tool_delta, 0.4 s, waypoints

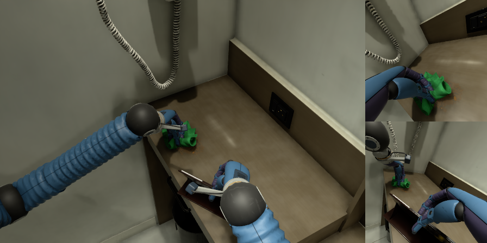R 52 760 512, -30 91 29, 41 -15 90, 22, tips 15 15 145, 23 51 141, 6 53 142, -11 50 138. L -52 822 739, 26 96 1, -11 4 -99, 1, tips 11 -36 144, 23 -49 142, 6 -54 143, -10 -44 137. Camera 846, -3 71 71, 100 5 0

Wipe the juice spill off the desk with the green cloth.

R500500500500500500485t500503501i500499500m500498499r500498499 L504512505499500500499t508454487i495522488m499518492r500504498
